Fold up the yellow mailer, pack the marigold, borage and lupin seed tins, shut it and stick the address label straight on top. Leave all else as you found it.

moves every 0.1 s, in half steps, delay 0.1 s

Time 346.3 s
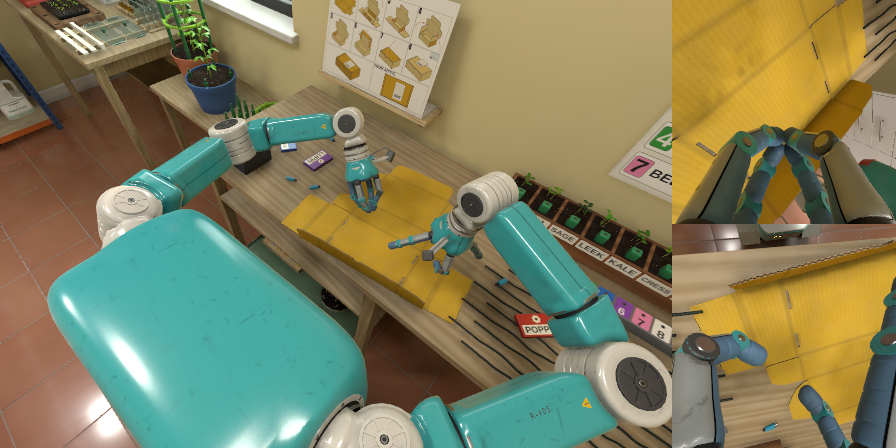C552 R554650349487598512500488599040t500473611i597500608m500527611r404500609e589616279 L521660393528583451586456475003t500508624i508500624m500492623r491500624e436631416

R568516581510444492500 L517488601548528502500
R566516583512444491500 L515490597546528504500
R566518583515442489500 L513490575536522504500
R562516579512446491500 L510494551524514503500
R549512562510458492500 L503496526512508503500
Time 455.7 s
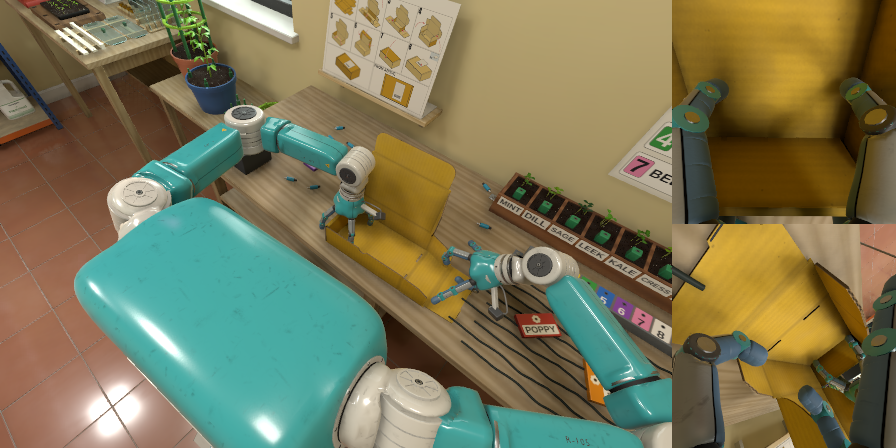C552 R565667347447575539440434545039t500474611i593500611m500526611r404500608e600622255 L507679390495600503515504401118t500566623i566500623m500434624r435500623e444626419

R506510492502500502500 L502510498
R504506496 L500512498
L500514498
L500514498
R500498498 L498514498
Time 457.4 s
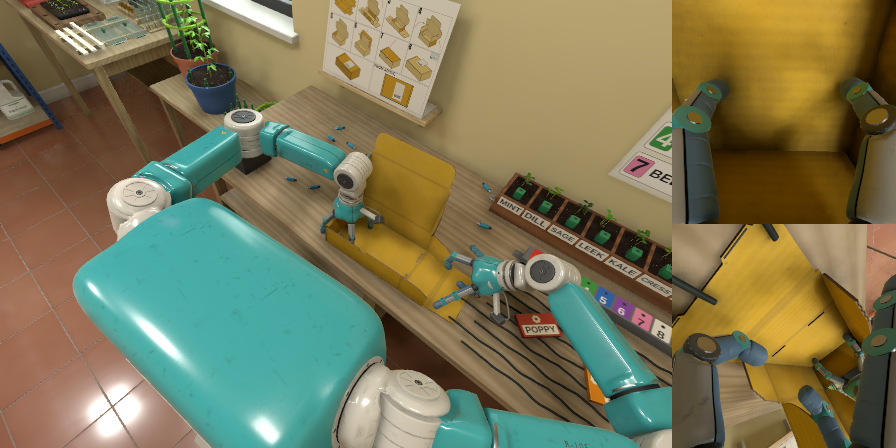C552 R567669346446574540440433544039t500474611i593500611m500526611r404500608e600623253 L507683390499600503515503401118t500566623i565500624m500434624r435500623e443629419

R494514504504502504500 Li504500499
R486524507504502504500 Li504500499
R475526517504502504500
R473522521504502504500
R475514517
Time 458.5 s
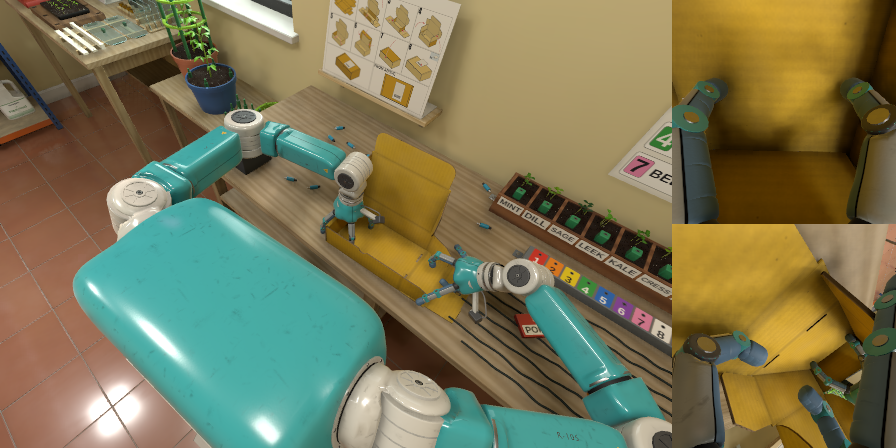C552 R560676351444571543444429543039t500474611i594500610m500526611r404500608e600629257 L507683390498600502515502401118t500566623i566500623m500434624r435500623e443629419

Ri488500509r517500512 Lt500499501
Ri490500508r517500511 Li504500500
Ri483500511r518500510
Ri482500510r518500508
Ri482500509r516500506 Li501500500
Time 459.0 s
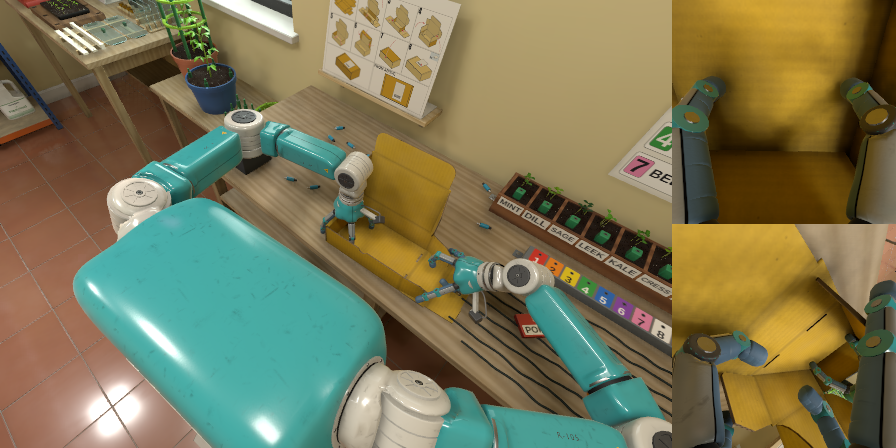C552 R560676351444571543444429543039t500474611i585500617m500526611r421500620e600629257 L507683390498600502515502401118t500566623i568500623m500434624r435500623e443629419

Ri481500508r512500503
Ri485500505r508500502
Ri491500503r508500501 Li500500499
Ri496500501r509500501
Rr509500501 Li499500500
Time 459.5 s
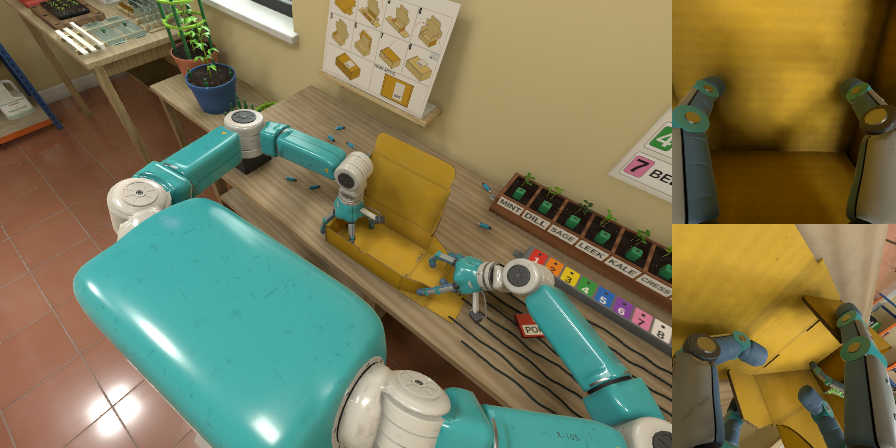C552 R560676351444571543444429543038t500474612i564500627m500526611r439500626e600629257 L507683390498600501515502401118t500566623i568500623m500434624r435500623e443629419

Rr510500500
Rr509500500
Li498500501
Rr506500499
Li497500501
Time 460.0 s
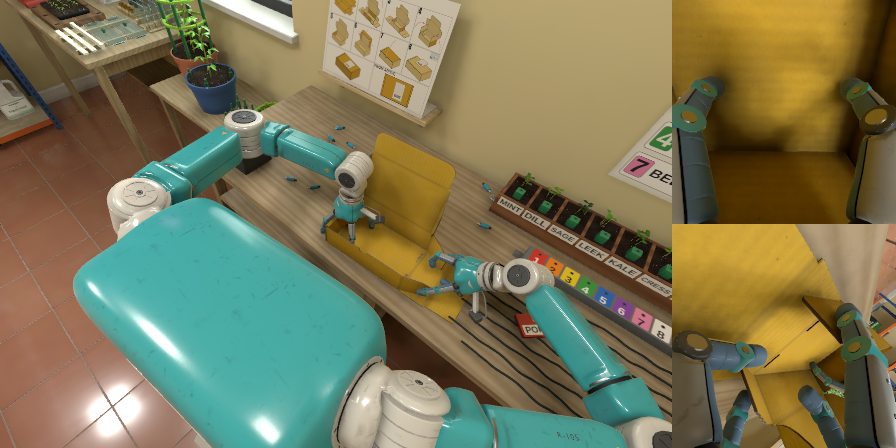C552 R560676351444571543444429543039t500474611i564500627m500526611r449500626e600629257 L507683390498600501515501401118t500566623i568500622m500434624r435500623e443629419

Ri506500497r504500498 Li497500502
Ri501500499r504500498 Lt500499500i496500502
Rr504500498
Ri499500500r506500498
Ri500500499r508500498 Li495500502
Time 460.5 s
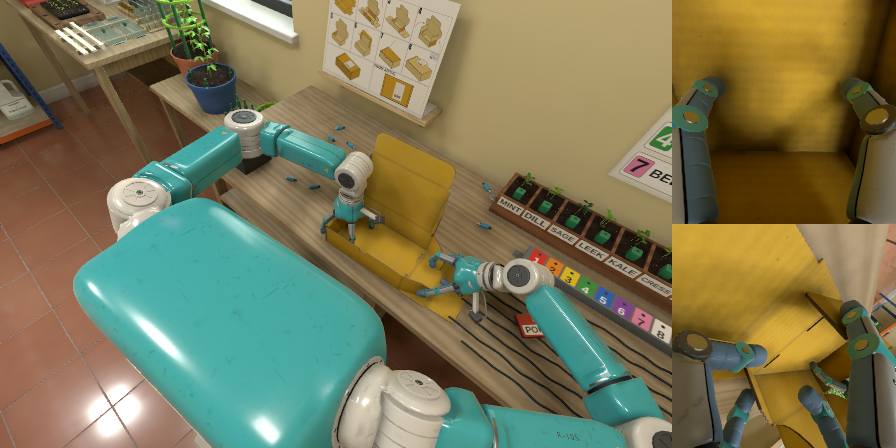C552 R560676351444571544444429543039t500474611i567500626m500526611r453500624e600629257 L507683390498600502515502401118t500566623i568500623m500434624r435500623e443629419

Rr510500498
Ri501500499r510500498
Li494500502
hold
hold
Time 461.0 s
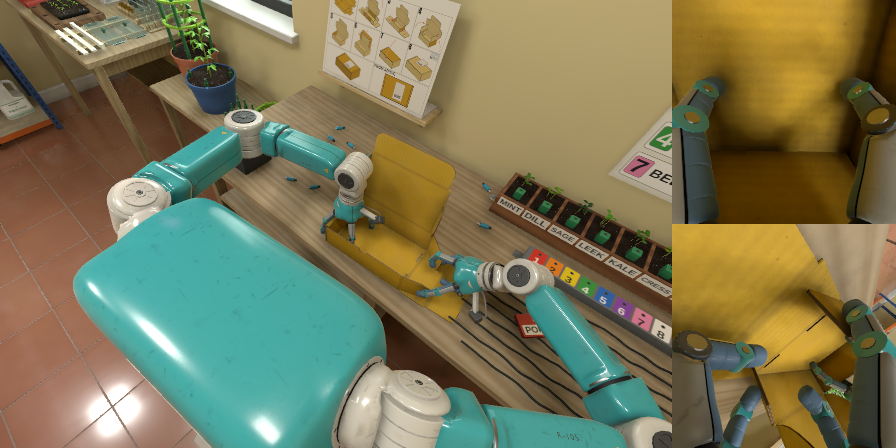C552 R560676351444571544444429543039t500474611i569500624m500526611r462500621e600629257 L507683390498600502514502401118t500566623i568500623m500434624r435500623e443629419

Li493500502
Ri499500499r492500502
Ri494500501r491500502 Lt500498501
Rr490500502 Li492500502
Rr491500501
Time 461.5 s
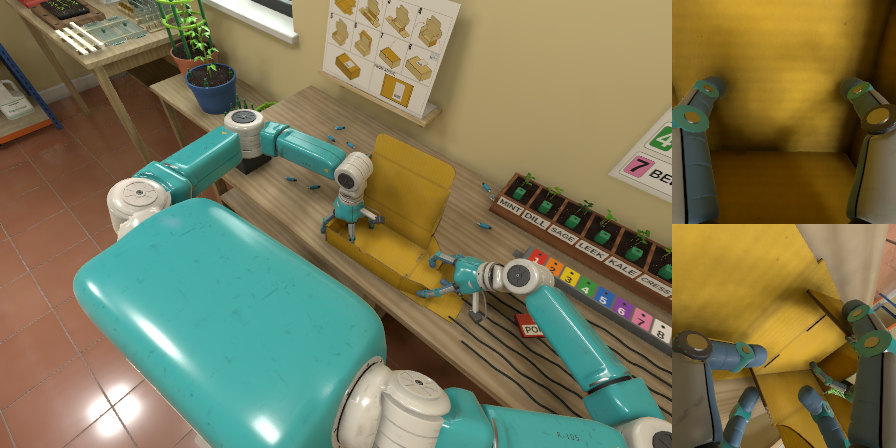C552 R560676351444571543444429543039t500474611i567500624m500526611r456500623e600629257 L507683390498600502514502401119t500566623i568500623m500434624r435500623e443629419

Rr494500501
Rr499500501 Li491500502
Rr507500501
hold
Li490500502
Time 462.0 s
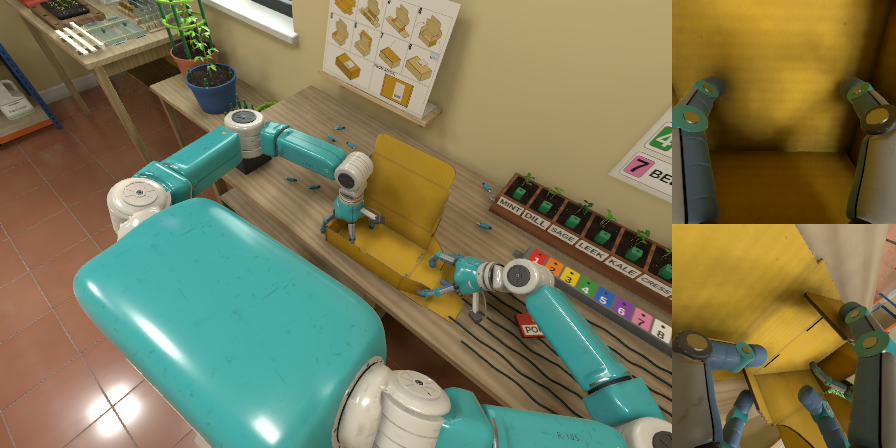C552 R560676351444571544444429543039t500474611i566500624m500526611r452500624e600629257 L508683390498600502514502401119t500566623i568500623m500434624r435500623e443629419

hold
hold
Lt500498501
Ri496500499 Li489500502
Ri490500501
Ri491500501
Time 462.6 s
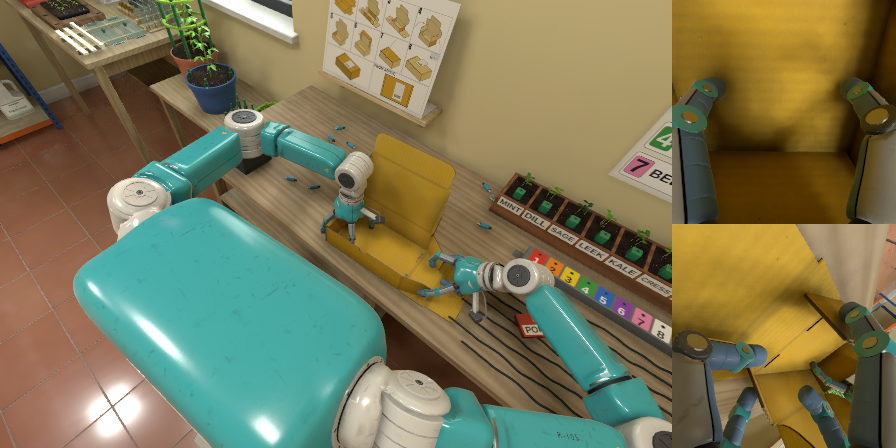C552 R560676351444571544444429543039t500474611i565500624m500526611r455500625e600629257 L508683390498600501514502401118t500566623i567500622m500434624r435500623e443629419

Ri494500502r503500500 Li489500503
Ri497500501r504501500 Lt500498501
Rr504501500 Li489500503
Rr503501500
hold
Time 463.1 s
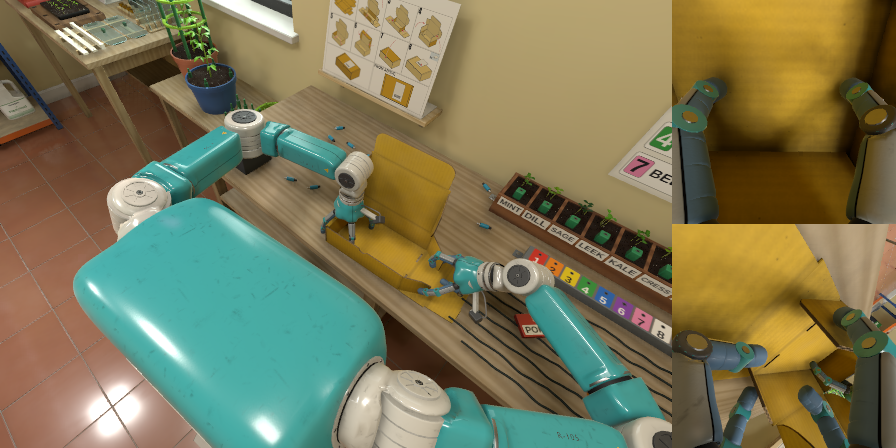C552 R560676351444571543444429543039t500474611i561500625m500526611r456500625e600629257 L508683390498600501514502401118t500566623i567500623m500434624r435500623e443629419

hold
Li488500503
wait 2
Ri495500499
Ri489500501
hold
Ri493500501r503500500
Ri497500500r504501500 Li488500504
